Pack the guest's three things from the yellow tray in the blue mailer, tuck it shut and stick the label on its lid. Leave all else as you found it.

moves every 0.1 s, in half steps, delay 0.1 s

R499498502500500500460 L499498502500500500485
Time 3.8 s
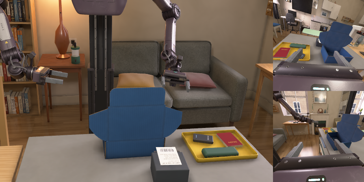C522 R426619574599515503504491400110e339539616 L556627578497517402401485500110e557555696

R491488490503506508460 L503500497510502498500
R475472472507514518460 L507504488526506494500
R462458456511520526500 L511504479539510490500
R455452446513524531500 L513504475548514490500
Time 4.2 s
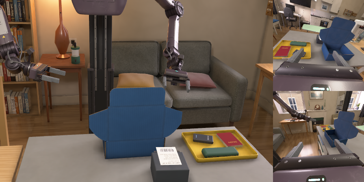C522 R421614568596527495495497400110e335530620 L558628575494534406401490502095e565549693

R452448443514526534500 L515500476552514489500
R450448444514526534500 L515496474553512488500
R449448446514526534500 L515490476552510489500
R447446445513526536460 L517478475552506489500
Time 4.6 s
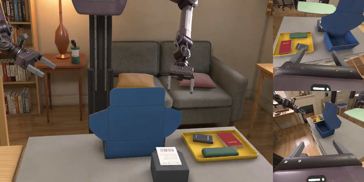C522 R410602555583552481475504403086e329519628 L561627569490568427401496509095e580534680

R453452452511524531460 L518468477547502492500e537454422
R462462462510520524460 L517458481537496494500
R467466469509516521473 L515454485530494495500
R466466468509516521500 L514446487526490496500e506500455
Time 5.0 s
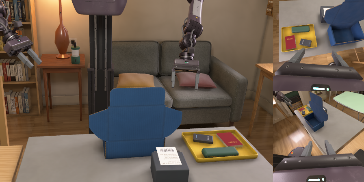C522 R401593546567569473459504409030e328514630 L564619564496587450400499507095e586526665

R458458461511520526500 L518422484522482499500
R452450454513524531500 L516402483517474501500e497522462
R453452456513522531500 L513406484514474502500e496524459
R461460464511518526500 L510424487511478500500e493526454
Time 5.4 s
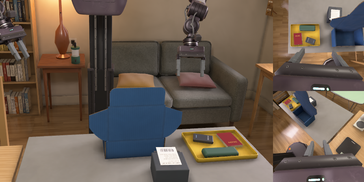C522 R391584536546584471444502417030e330513625 L568601559504593462401499489095e586528657

R477474477506512516500 L506450492508486501500e495518461
R489486491503506508500 L501474498504494500500e497508475
R494494500 L501488503
L500496506500500500500
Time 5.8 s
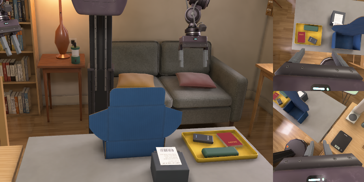C522 R388580532538588471439500421030e331512621 L569593557507594466402501483095e586529652

R500498504500500500500
hold
hold
hold
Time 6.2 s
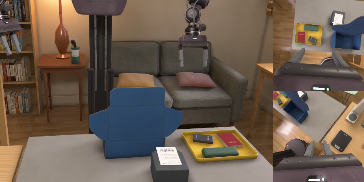C522 R388580533538588472439500421030e331512620 L569593558506594466402500483095e586529652

hold
L500498504
hold
hold
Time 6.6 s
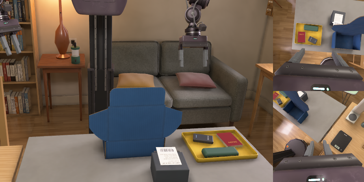C522 R388580533538588472439500421030e331512620 L569593558506594466402500483095e586529652

hold
hold
B502504501
B507514502
B513527505
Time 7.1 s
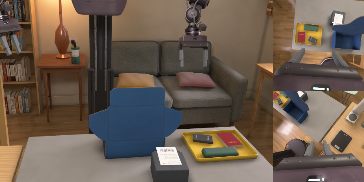C522 R389580532538588472439500420030e334512619 L570593558506594466402500482095e589529651

B519539507
B523547509
B525551509
B524550509
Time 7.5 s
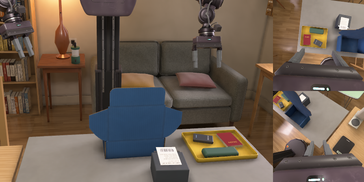C522 R411580523538588473441500419030e355512607 L592594553507594466402500480095e609529646

L494494508500500500500 B521544507
B517535506
B511523504
hold
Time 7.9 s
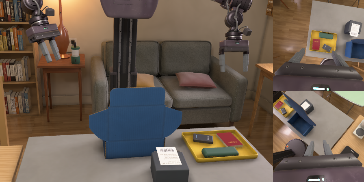C522 R434580515538588473443500418030e373512600 L614594548507594467402500478095e626528643

hold
hold
hold
hold
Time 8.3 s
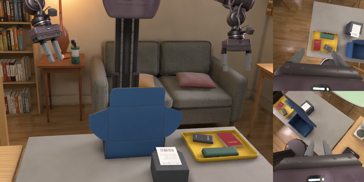C522 R432580515539588473443500418030e373512600 L612593549508594467402500478095e626529643

R512498498499500502500
hold
hold
hold
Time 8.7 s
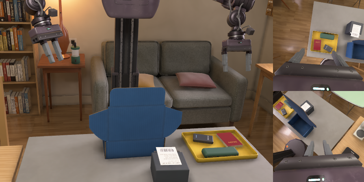C522 R434580514538588473443500418030e373512600 L614594548507594467402500478095e626529643

R494498504
R497500503
R499504502 L499504502
R502512501e502514494 L501512503e498520495
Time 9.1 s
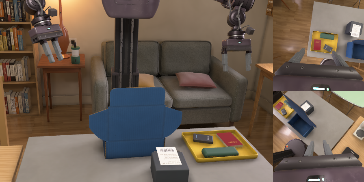C522 R433580515539588473443500418030e373512600 L613593548508594467402500478095e626529643

R502520501e502526494 L501522503e500530496
R501528503e502534494 L500530504e500538496
R498536504e502540496 L500536504e497544497
R498546504e502542496 L498544504e497546497
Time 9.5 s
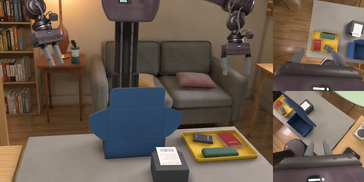C522 R434586515538588473443500418030e373519600 L614599548507594467402500478095e626536643

R498550504e502542494 L499548502e497548497
R499544502e502540494 L501544503e497546497
R499534502e502536494 L500536504e499542497
R499532502e502538494 L500534504e500542496
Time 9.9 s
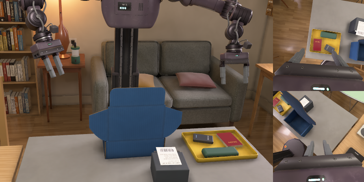C522 R434596515538588473443500418030e373528600 L614609548508594467402500478095e626545643

R499538502e502542494 L500538504e500546496
R499544502e502544494 L498544504e497550497
R499536502e502540494 L498538504e497546497
R500534504e502536496 L500532504e500542496
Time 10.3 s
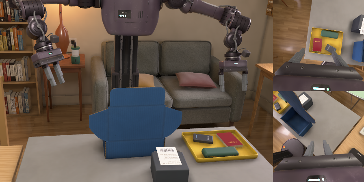C522 R434605515538588473443500418030e373537600 L613619548507594467402500478095e626554643

R501536503e502540496 L500536504e500544496
R499542502e502546494 L499542502e498550495
R499538502e502542494 L499540502e498548495
R499540502e502540494 L500540504e499546497
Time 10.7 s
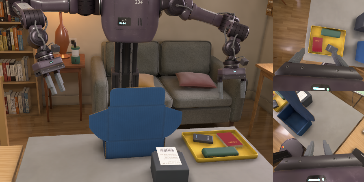C522 R434614515538588473443500418030e373546600 L614627548507594467402500478095e626563643

R499540502e502544496 L500540504e499546497
R499540502e502544496 L498540504e498548495
R498540504e502542496 L499538502e498548495
R499540502e502542494 L501538503e499546497
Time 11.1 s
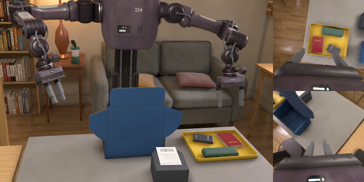C522 R434623515538588473443500418030e373555600 L613636548507594467402500478095e626572643

R499540502e502542494 L501540503e499546497
R501540503e502542494 L498540504e499546497
R501540503e502542496 L498540504e499546497
R499540502e502542496 L501540503e499546497
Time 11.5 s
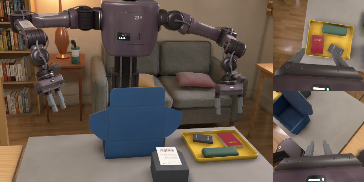C522 R434632515538588473443500418030e373564600 L613645548507594467402500478095e626581643

R499538502e502542496 L501540503e497546497
R499534502e502536496 L499534502e499542497
R499526502e502536496 L498526504e500540496
R499516502e502530496 L498516504e500532496
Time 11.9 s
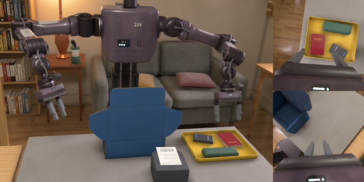C522 R434641515538588473443500418030e373573600 L614654548507594467402500478095e626589643

L501506503e499520497
Le499508497
hold
hold
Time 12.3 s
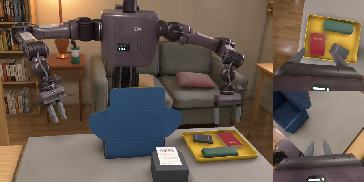C522 R434642515538588473443500418030e373574600 L614655548507594467402500478095e626591643

L503516497500500500494e499506493
L508532490e498506488
L510540487
L508540486
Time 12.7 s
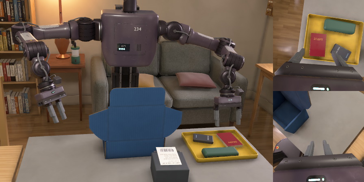C522 R434642515538588473443500418030e373574600 L615660547507594467402500478095e626592641

L505540489
L502538490
L502534490
L501528492
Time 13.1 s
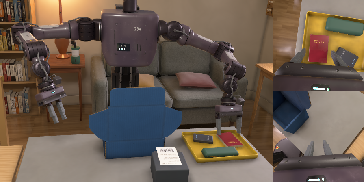C522 R434642515538588473443500418030e373574600 L616669544507594467402500478089e624598639

L502522494
L502516496
L501506498
hold
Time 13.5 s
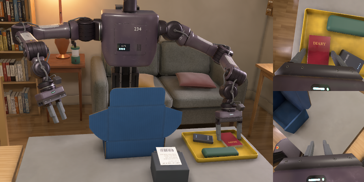C522 R434642515538588473443500418030e373574600 L616673542507594467402500478089e623600638

hold
hold
hold
L499500502500500500478
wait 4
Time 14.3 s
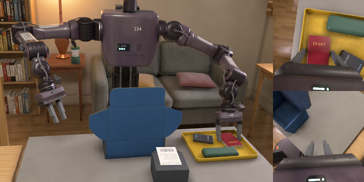C522 R434642515538588473443500418030e373574600 L616674542507594467402500478087e623600638

hold
hold
hold
hold
L499498502500500500490
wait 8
L500496504
hold
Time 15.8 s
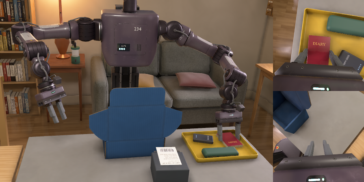C522 R434642515538588473443500418030e373574600 L616673542507594467402500478074e623600638

hold
L499498502
hold
L499492502
L499464502
L493432501
